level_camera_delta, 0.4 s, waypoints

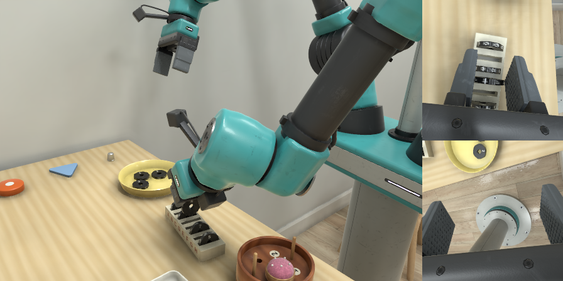R -90 174 871, -20 89 -42, -53 26 81, 94. L -28 323 557, -33 72 61, 88 -1 48, 33. Camera 399, 1 38 93, 100 -3 0

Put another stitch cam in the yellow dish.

R500500500 L475480572490500495497
